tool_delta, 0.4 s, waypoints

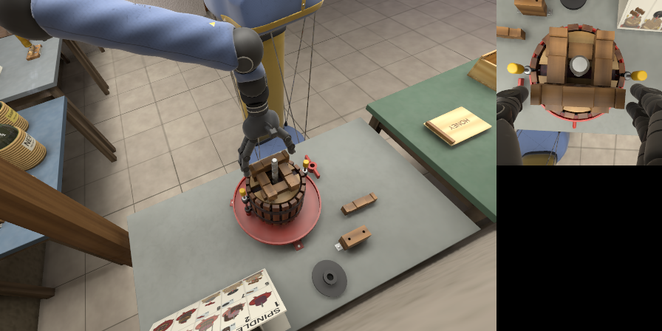R -6 619 443, 10 97 -24, -92 -1 -40, 149, tips 0 -87 177, 15 84 178, -15 84 178. Base. Camera 1631, -9 82 56, 99 11 0

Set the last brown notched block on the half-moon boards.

R565460486497503491502t500499500i500501500m500501500 B500500500
